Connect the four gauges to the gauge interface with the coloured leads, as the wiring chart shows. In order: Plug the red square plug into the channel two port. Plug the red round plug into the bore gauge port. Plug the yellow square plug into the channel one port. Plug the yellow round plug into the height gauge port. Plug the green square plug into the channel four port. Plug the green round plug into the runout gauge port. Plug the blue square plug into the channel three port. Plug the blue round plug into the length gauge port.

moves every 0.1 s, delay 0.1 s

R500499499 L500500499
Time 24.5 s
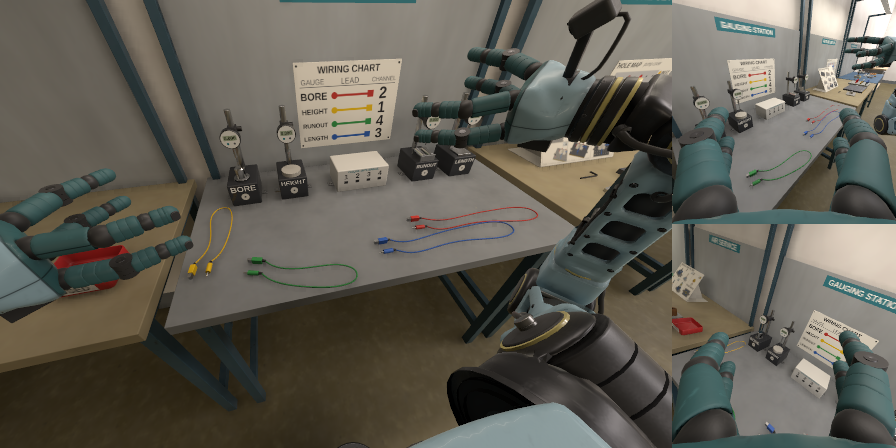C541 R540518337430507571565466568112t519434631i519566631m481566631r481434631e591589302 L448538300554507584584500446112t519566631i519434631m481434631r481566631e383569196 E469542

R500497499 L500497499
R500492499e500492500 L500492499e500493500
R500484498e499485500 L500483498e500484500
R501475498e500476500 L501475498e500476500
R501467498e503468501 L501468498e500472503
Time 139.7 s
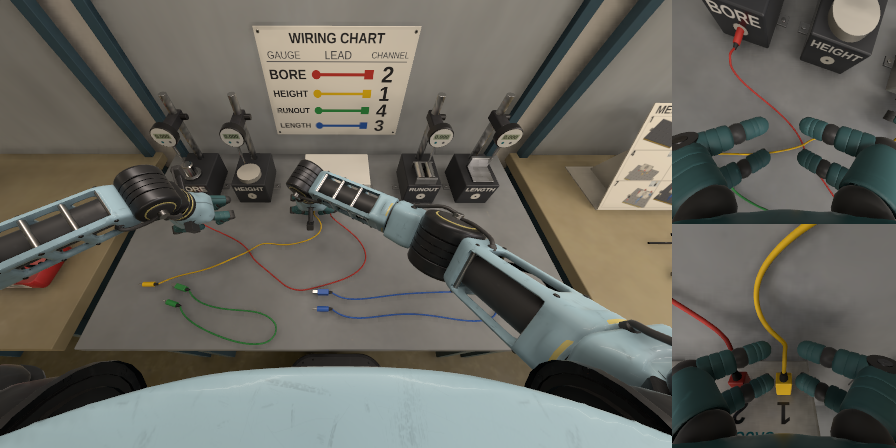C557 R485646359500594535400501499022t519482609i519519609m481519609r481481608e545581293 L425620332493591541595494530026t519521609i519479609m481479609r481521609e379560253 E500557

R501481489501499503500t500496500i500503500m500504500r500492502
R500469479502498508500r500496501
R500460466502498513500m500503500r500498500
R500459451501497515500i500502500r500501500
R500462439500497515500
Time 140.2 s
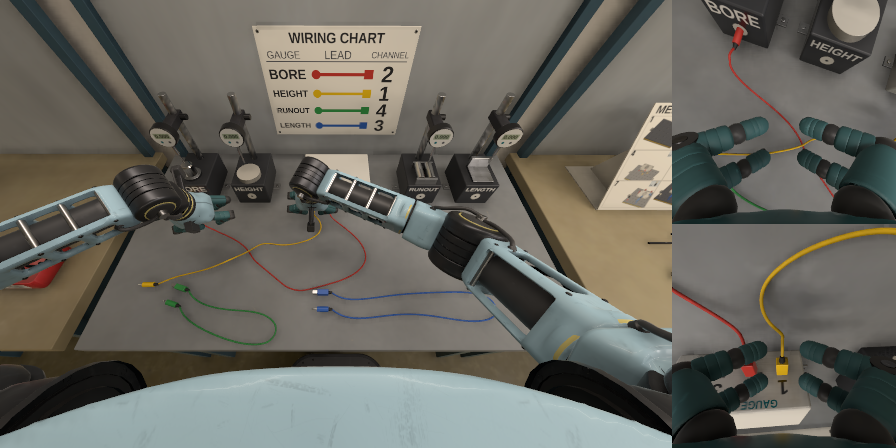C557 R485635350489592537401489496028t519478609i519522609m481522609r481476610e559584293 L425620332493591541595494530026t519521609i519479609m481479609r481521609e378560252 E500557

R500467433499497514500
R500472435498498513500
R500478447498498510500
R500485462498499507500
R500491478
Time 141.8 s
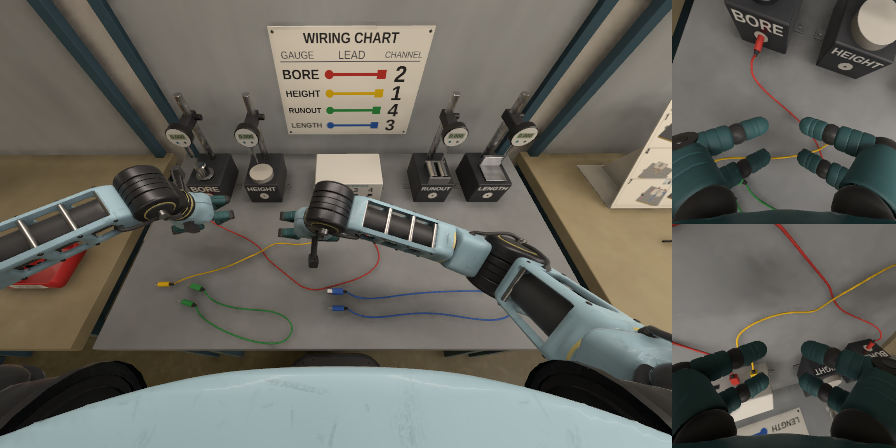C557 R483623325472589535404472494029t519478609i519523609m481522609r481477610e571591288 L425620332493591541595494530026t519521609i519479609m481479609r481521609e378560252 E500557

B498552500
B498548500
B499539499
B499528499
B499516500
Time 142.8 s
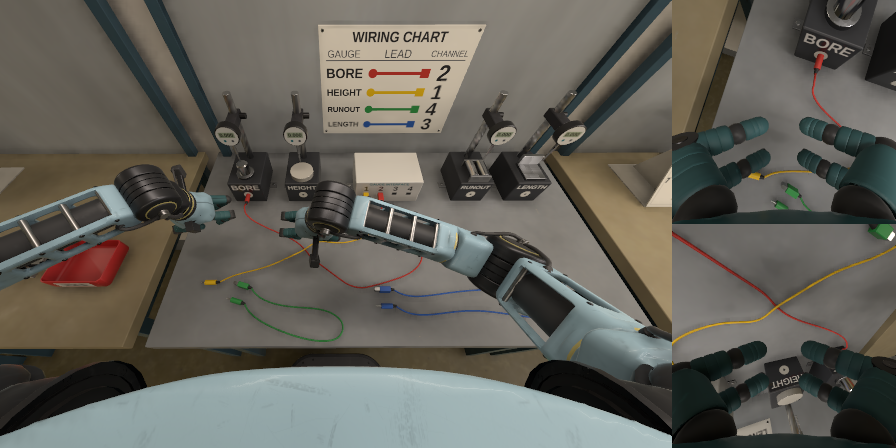C557 R484623325471589535404472494029t519478609i519523609m481522609r481477610e571591288 L425620332493591541595494530026t519521609i519479609m481479609r481521609e378560253 E500557

hold
hold
hold
hold
hold
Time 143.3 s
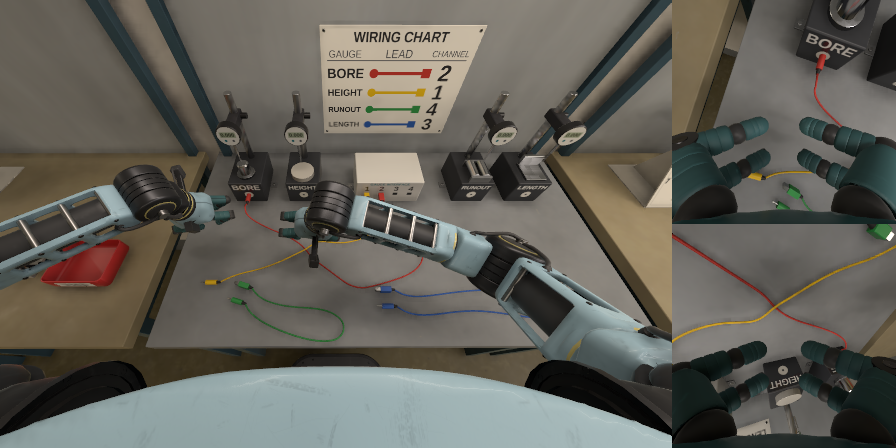C557 R484623325472589535404472494029t519478609i519523609m481522609r481477610e572591288 L425620332493591541595494530026t519521609i519479609m481479609r481521609e378560253 E500557

hold
L499501496500497499500t500502500i500498500m500498500r500502500
L498503492500492497500
L495507485500483493500t500502500
L491512479500474490500
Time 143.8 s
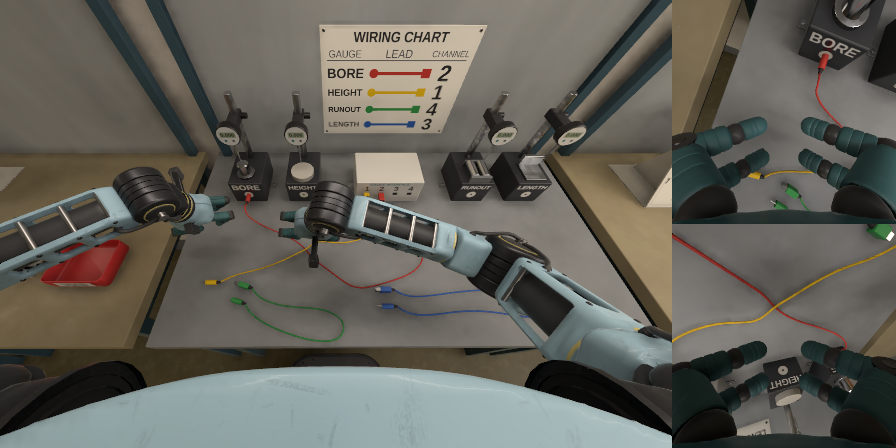C557 R484623325472589535404472494029t519478609i519523609m481522609r481477610e572591288 L424621330493591541593491537029t519523609i519477609m481477609r481523609e378560251 E500557

L487517471498465487500
L485521465496459484500
L484523461493455483500
L485524459489453483500
L486524459484453484500
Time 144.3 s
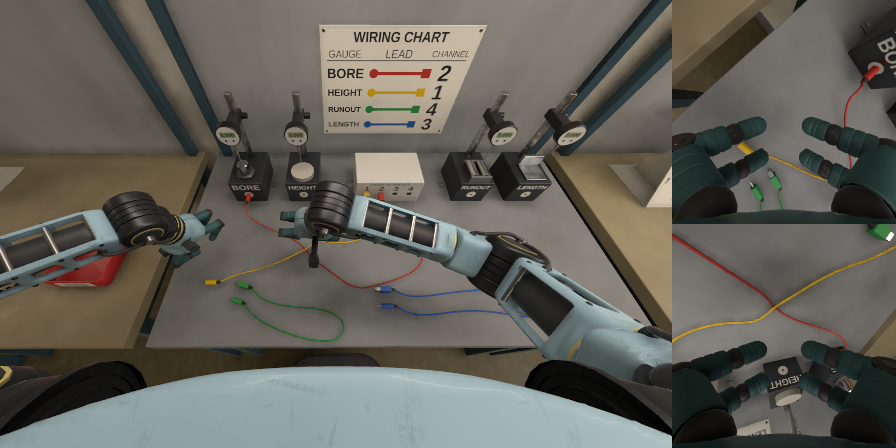C557 R484623325472589535404472494029t519478609i519523609m481522609r481477610e572591288 L419629317493595531556479580030t519523609i519477609m481477609r481523609e376554244 E500557

L487524460480454486500
L490524464479460488500
L492525470481466491500
L495524479486477495500
L498521487492487498500
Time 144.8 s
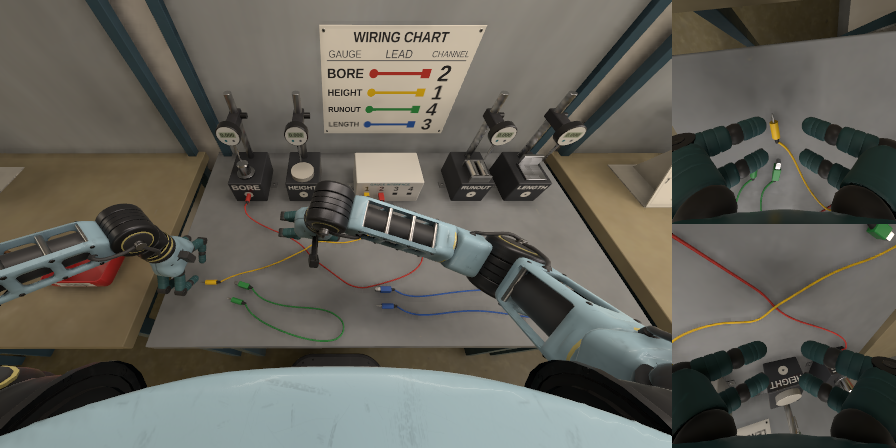C557 R484623325472589535404472494029t519478609i519523609m481522609r481477610e572591288 L414640303499600504504497600030t519523609i519477609m481477609r481523609e376553243 E500557

L500514494
L501507497499498500500
hold
hold
hold
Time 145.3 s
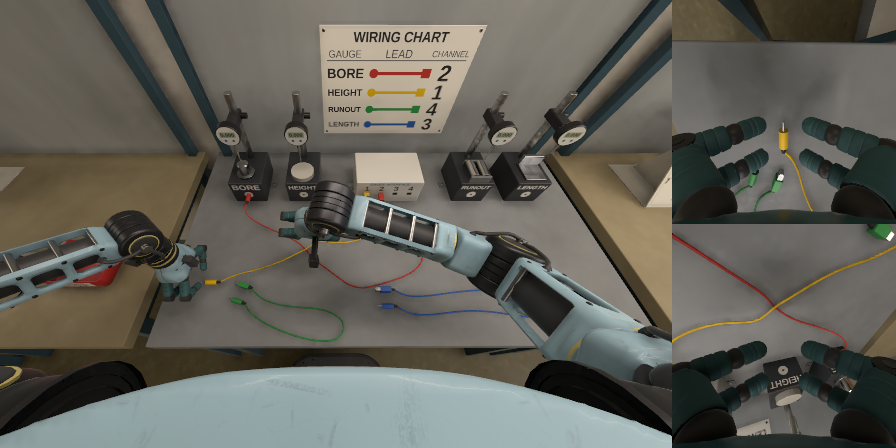C557 R484623325472589535404472494029t519478609i519523609m481522609r481477610e572591288 L414643302500600500499500600030t519523609i519477609m481477609r481523609e376555244 E500557

L500506499t500496500i500504500m500504500r500496500
L500514499499499500500t500498499i500503499m500503499r500497499
L500521498t500497500i500504500m500503500r500497500
L501524498t500498499i500503499m500503499r500497499
L501523498t500496500i500504500m500504500r500496500
L501519499t500499500i500501500m500501500r500499500
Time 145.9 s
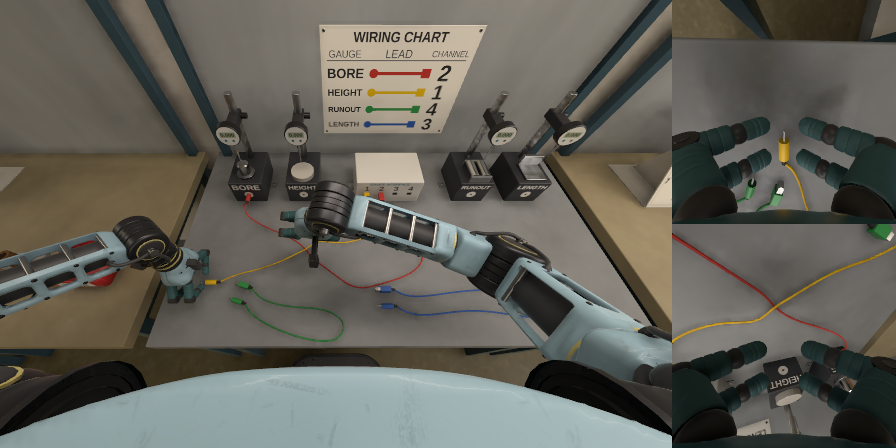C557 R484623325472589535404472494029t519478609i519523609m481522609r481477610e572591288 L414650301500600499498501600022t519519608i519481608m481481609r481519609e377560245 E500557

L501512499t500498499i500504498m500504498r500496498
Lt500499500i500501500m500501500r500499500
Lt500498499i500504498m500504498r500496498
Lt500496498i500506497m500506497r500494497
Li500507497m500507497r500493497
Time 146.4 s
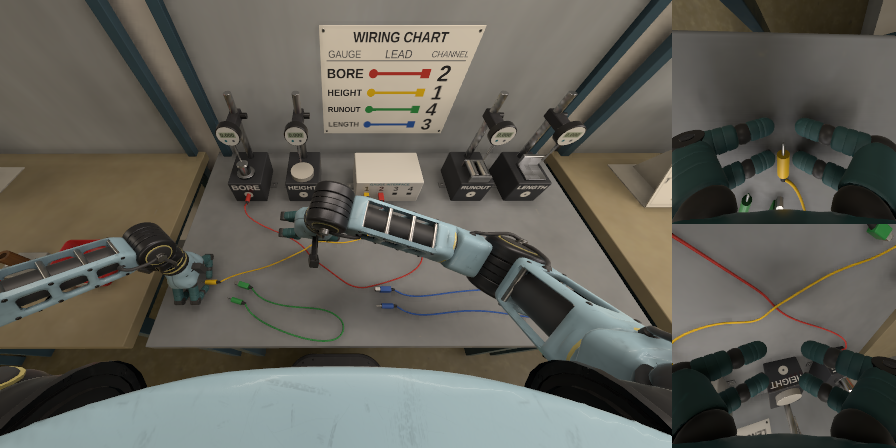C557 R484623325472589535404472494029t519478609i519523609m481522609r481477610e572591288 L414654302500600499498501600015t519516607i519485607m481485607r481515607e377561246 E500557

Lt500496499
Li500504499m500505498r500495498
Lt500497500
hold
hold
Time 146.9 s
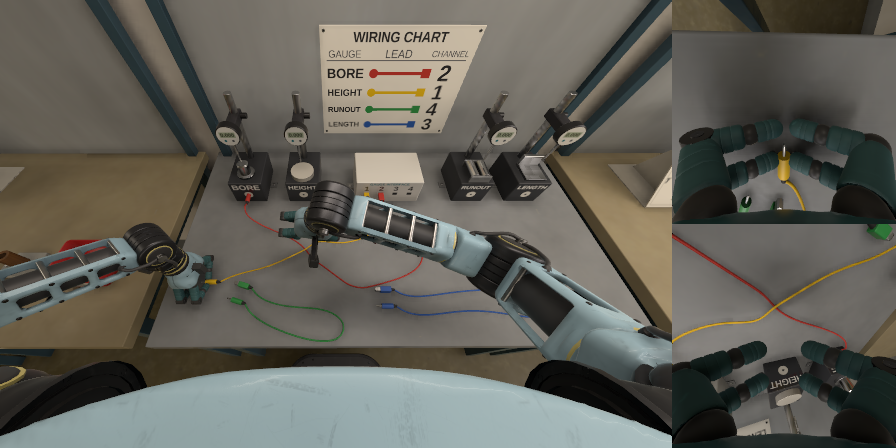C557 R484623325472589535404472494029t519478609i519523609m481522609r481477610e572591288 L414654302500600499498501600003t519511606i519492604m481488606r481512606e377561246 E500557

hold
R503500499501496498500 L501497498
R506500499503490496500 L501493498
R510500500507480492500 L501487499
R515500501510470488500 L503480500501499500500
R519500503513461484500 L510471501504495500500
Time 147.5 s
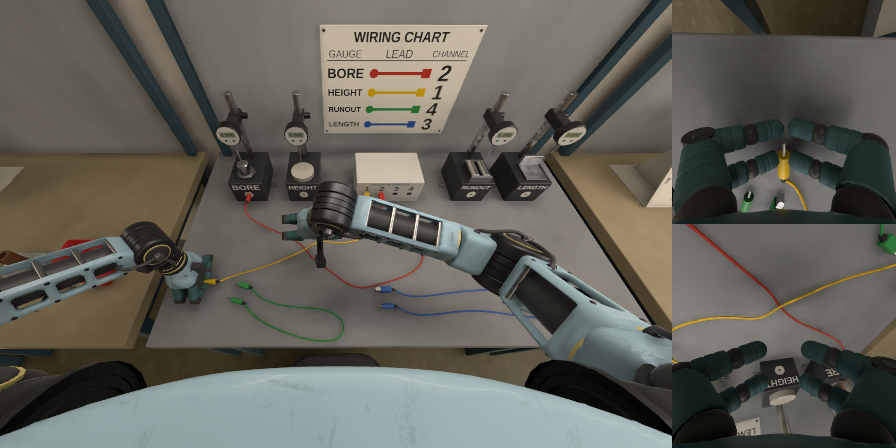C557 R486623325472589535405480475029t519478609i519523609m481522609r481477610e575589289 L414651301500600500498500600003t519511606i519492604m481488606r481512606e377560245 E500557

R522501504514455481500 L521464504509491499500
R522500505515452480500 L537466508516483499500
R522499506515451479500 L553472512522476497500
R521498506515451479500 L567479515523471493500
R521498507515450479500e518472508 L574484516521469489500
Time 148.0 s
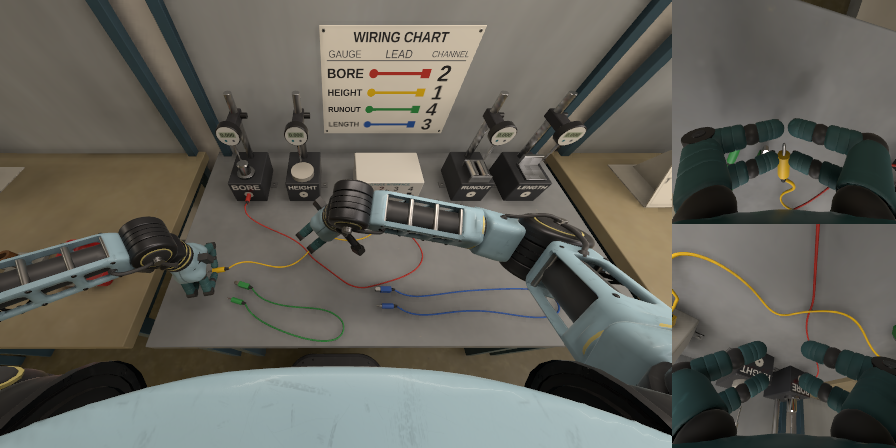C557 R494623328473589536440514421029t519478609i519523609m481522609r481477610e584580292 L429639306499598521475480595002t519511606i519492604m481488606r481512606e376559245 E500557

R519497508514450479500e517472508 L578488517516468484500e520550526
R518497509514450480500e515472506 L580492517510468481500e527556530
R516497508512450483500 L581494517500469476500e535555533
R515497508511449486500 L581495516490470472500e540551533
R513498507509449492500 L579493514479473468500
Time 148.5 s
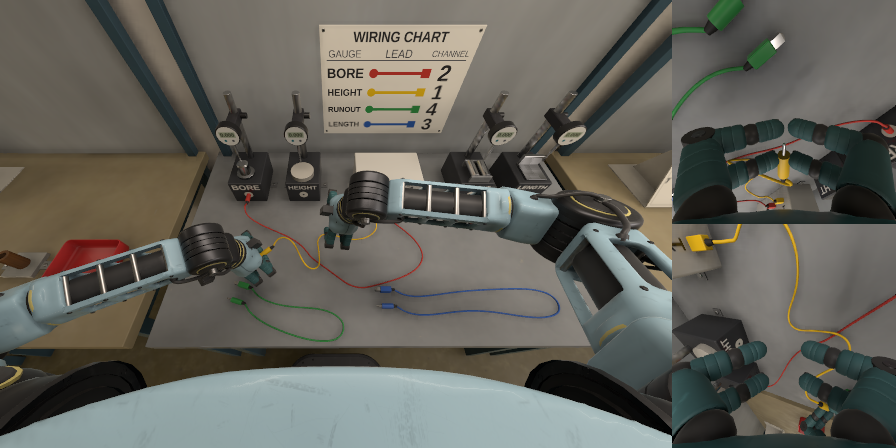C557 R501623331472590534509538408029t519478609i519523609m481522609r481477610e591569294 L460636313513594532432484572002t519511606i519492604m481488606r481512606e387580257 E500557

R511498507507449497500 L576491513470476465500
R508499506506450503500 L570489512464480464500
R507499505505451508500 L563487510460483464500
R505499504506453513500 L554486509461487467500
R504499504506455518500 L544486508465491472500
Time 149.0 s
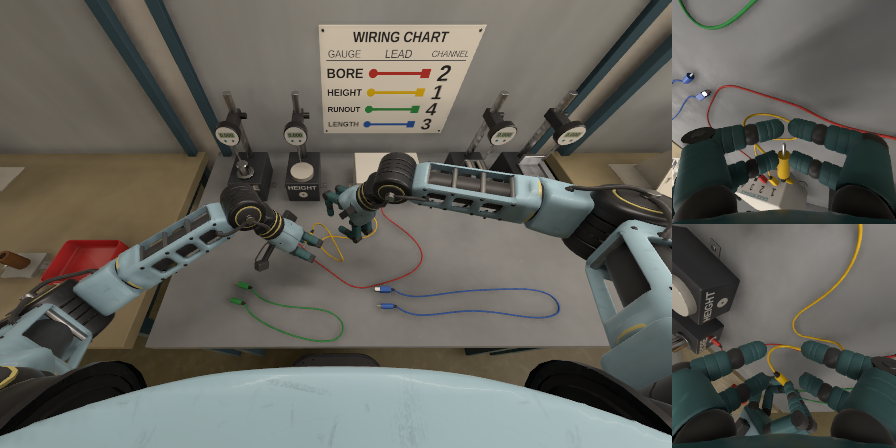C557 R504623333452586515564546438029t519478609i519523609m481522609r481477610e598565291 L488632317551586497422547541002t519511606i519492604m481488606r481512606e403592268 E500557

R503498503507459521500 L532489506473494479500
R503498502507464523500 L521492504481497485500
R502498501506472520500 L511495502489498491500
R501498500505481515500
R500498499503489509500
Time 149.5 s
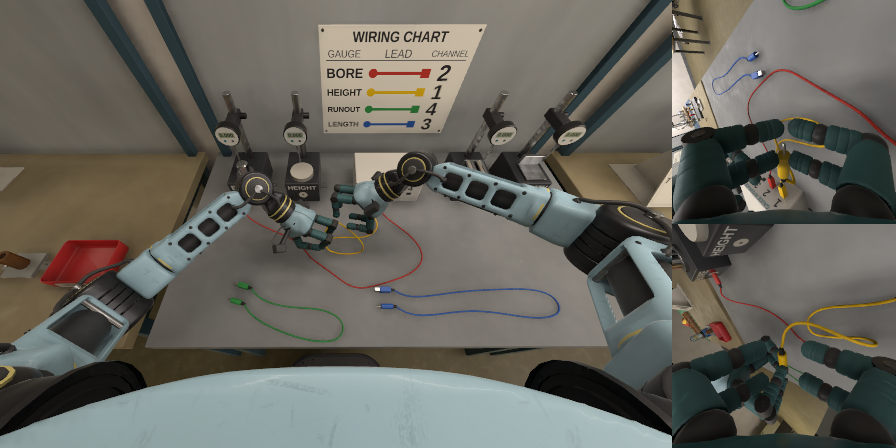C557 R504622333429570492570567475029t519478609i519523609m481522609r481477610e599572287 L497629319567571479433571521002t519511606i519492604m481488606r481512606e411595271 E500557

R500499499502495505500
hold
hold
hold
hold
hold
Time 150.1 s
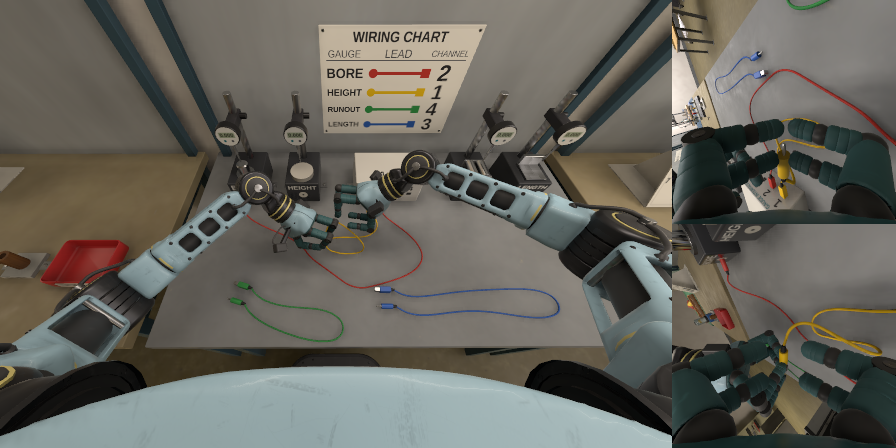C557 R504622333427567490567571479029t519478609i519523609m481522609r481477610e599573287 L497629319568570479433571521002t519511606i519492604m481488606r481512606e411596271 E500557

hold
R499499498 L499500498
hold
hold
L499500499
R500500499
hold
hold
hold
hold
hold
L500499499
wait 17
R494504499498498500500r500501500
R488510498496496501500t500501500i500499500m500499500
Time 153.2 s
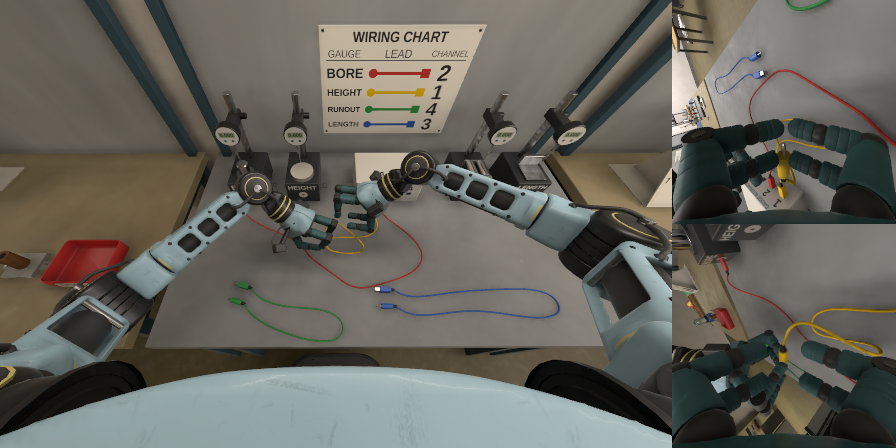C557 R504622333427567490568571479029t519478609i519523609m481522609r481477610e599573287 L497629319568570479433571521002t519511606i519492604m481488606r481512606e411596271 E500557

R480517497494495501500
R475521497494495501500t500506500i500494500m500494500r500506500
R476520495495496501500t500505499i500495499m500496499r500505498
R480516495t500506496i500490494m500490494r500511494
R488509496t500505500i500495500m500495500r500505500
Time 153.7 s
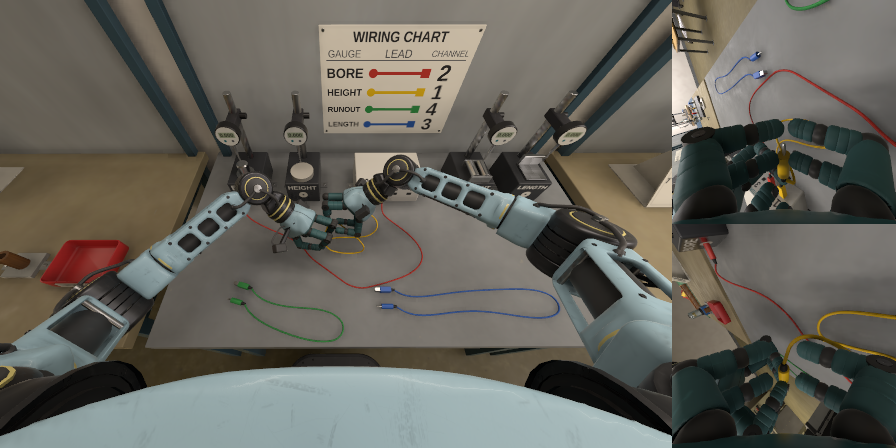C557 R495629332427565480568570478018t519483608i519517608m481517608r481483608e589578290 L497629319568570479433571521002t519511606i519492604m481488606r481512606e411595271 E500557

R494504497i500496501m500496501r500504501
Rt500503502i500498503m500498503r500502503
Rt500501500i500500501m500500501r500501500
Rt500506496i500491494m500491494r500509494
Rt500510492i500485488m500484488r500516488
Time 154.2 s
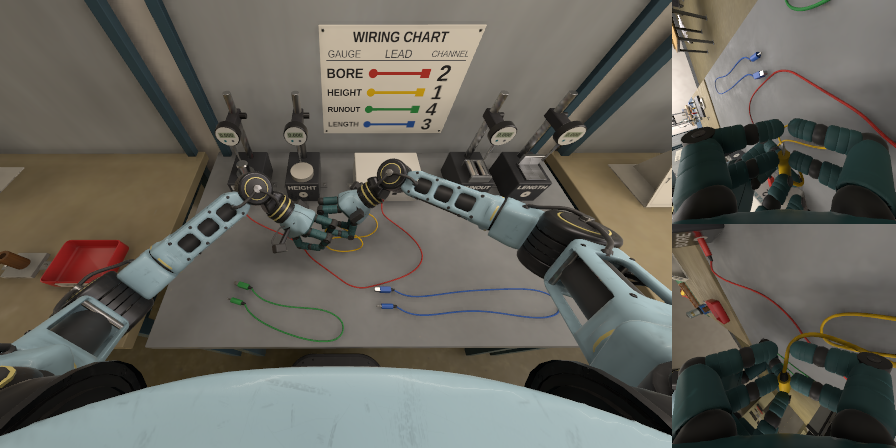C557 R494630332426565480568570478008t519488608i519512608m481513608r481488608e588578291 L497629319568570479433571521002t519511606i519492604m481488607r481512606e411596271 E500557

Rt500510492i500485488m500484487r500516487
Rt500506497i500491495m500486490r500514490
Rt500503500i500496499m500489494r500511494
Rt500500502i500500502m500494497r500506497
Ri500500501m500494498r500506498
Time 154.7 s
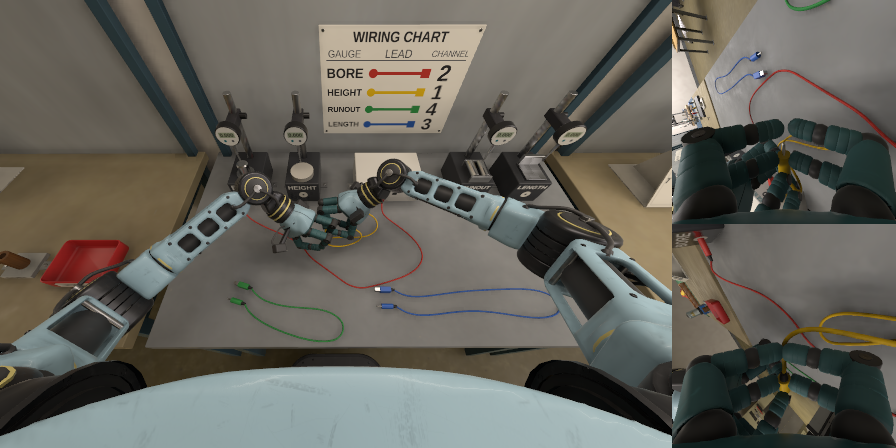C557 R494630332426565480568570478000t519493607i519506606m481511608r481489608e588578291 L497629319568570479433571521002t519511606i519492604m481488607r481512606e411596271 E500557

Ri500501501m500495498r500505498
Rt500499501i500501501m500496499
Ri500501501r500504499
Ri500501501m500497499
Rt500498501i500503502m500498500r500501500 Lm500504498
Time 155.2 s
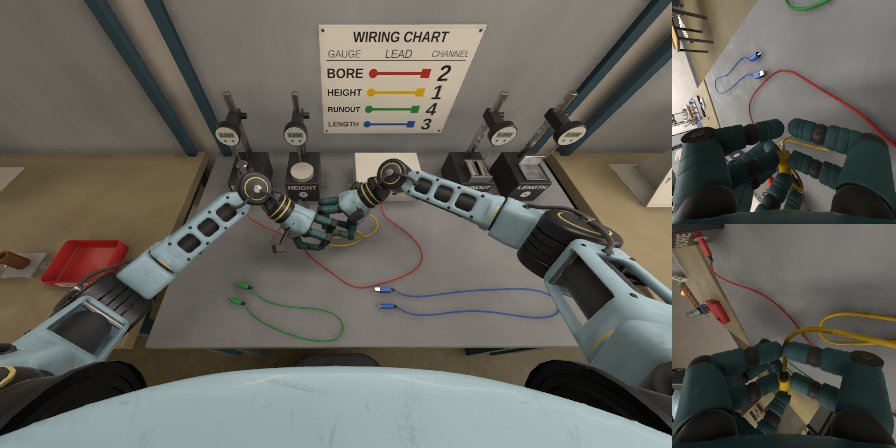C557 R494630332426565480568570478000t519491608i519508607m481512610r481488610e588578291 L497629319568570479433571521002t519511606i519492604m481488606r481512607e411596271 E500557

Ri500503502r500502499
Rm500497499
hold
Rr500503499
Rm500496498
hold
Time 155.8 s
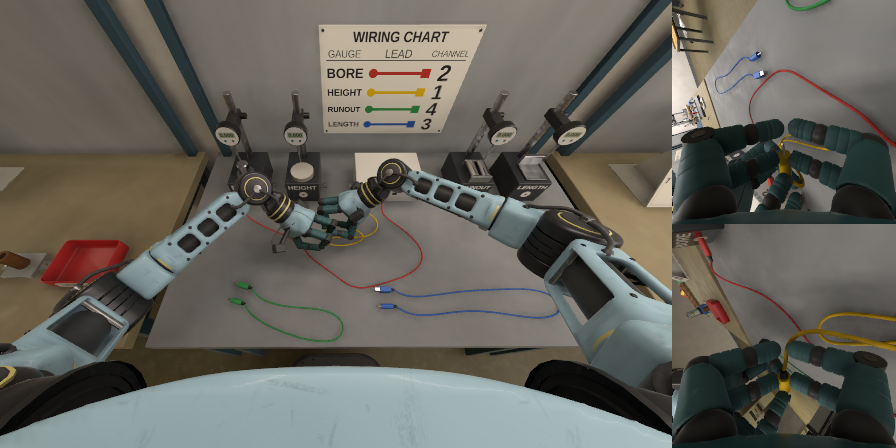C557 R494630332426565480568570478005t519490609i519511609m481512610r481488610e588578291 L497629319568570479433571521002t519511606i519492604m481488607r481512607e411596271 E500557

Rr500504498
Rm500495498
hold
Rr500505498
Rm500495497
hold
Rm500494497r500505497
hold
Rr500506497
Rm500494497
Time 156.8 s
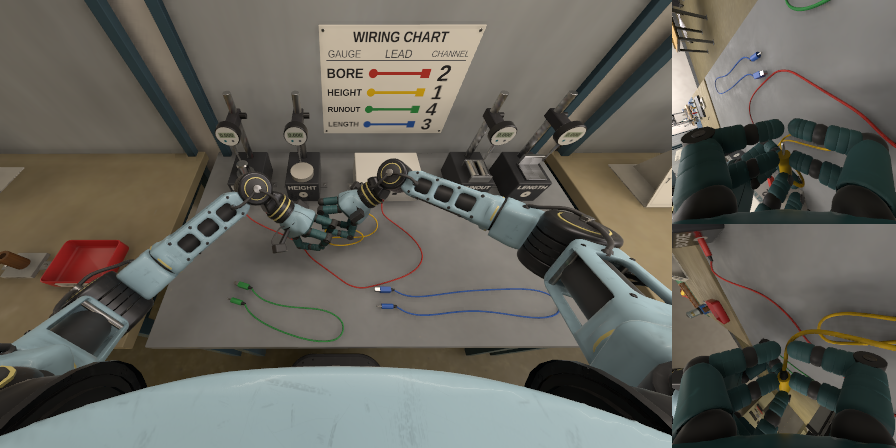C557 R494630332426565480568570478005t519490609i519511609m481512610r481488610e588578291 L497629319568570479433571521002t519511606i519492604m481488607r481512607e411596271 E500557

Rm500493496
Rr500506496
hold
hold
Rr500507496
Rm500492495
hold
hold
hold
hold
Rr500508496
Rm500491494r500508495
hold
hold
hold
hold
hold
Rm500490494r500509494
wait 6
Rr500510494
hold
Rm500489493r500510493
hold
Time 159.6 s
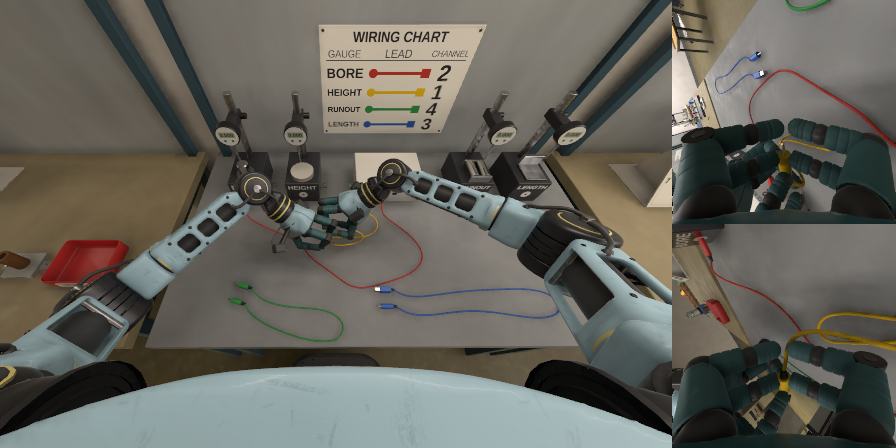C557 R494630332426565480568570478005t519490609i519511609m481511609r481489609e588578291 L497629319568570479433571521002t519511606i519492604m481488607r481512607e411596271 E500557

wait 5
Rr500511493
hold
Rm500488493
Rm500488492r500511492
hold
hold
hold
Rt500488500i500512500m500500494r500499494
Rt500486501i500513500m500504495r500495495
Rt500488500m500506495r500493495
Rt500495500m500507498r500493498
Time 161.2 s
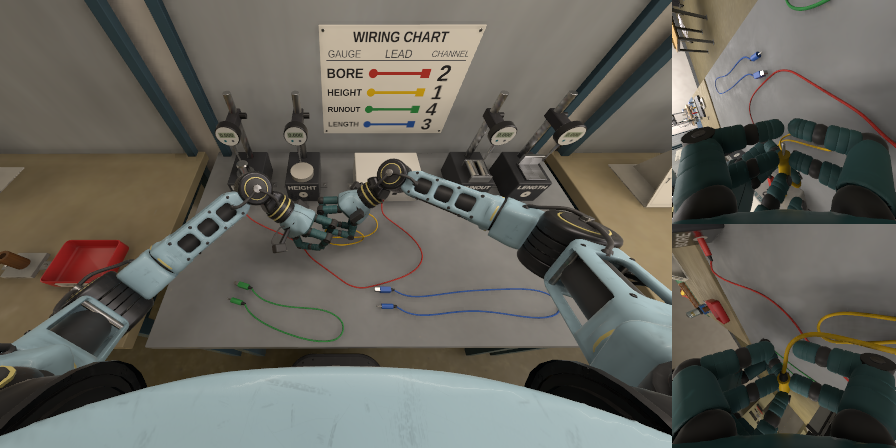C557 R494630332426565480568570478025t519479609i519520609m481513606r481486606e588578291 L497629319568570479433571521002t519511606i519492604m481488607r481512607e411596271 E500557

Rm500508502r500492502
Rm500507504r500494504
R501499499502502499500i500501500m500505504r500495504
R502499500505505498500
R502499500508508497500m500502501
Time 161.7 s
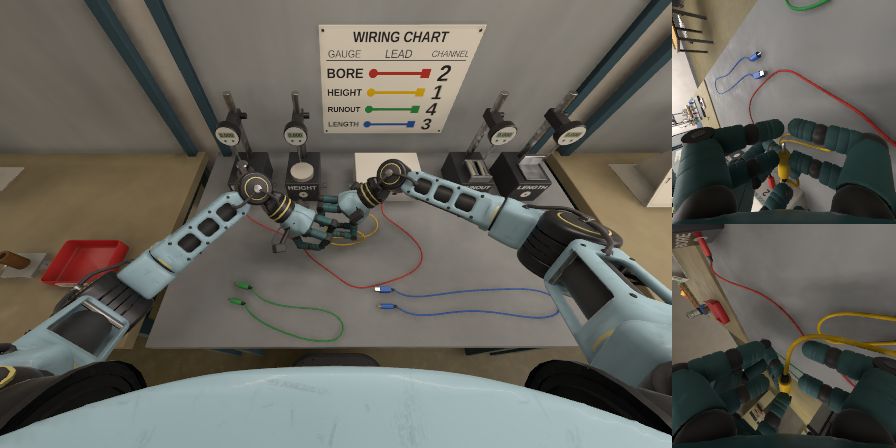C557 R494630332427565481568570478032t519476609i519524609m481523608r481477608e589578290 L497629319568570479433571521002t519511606i519492604m481488607r481512607e411596271 E500557

R502498500510510497500
R502498500509509497500
hold
hold
R500499499501501500500
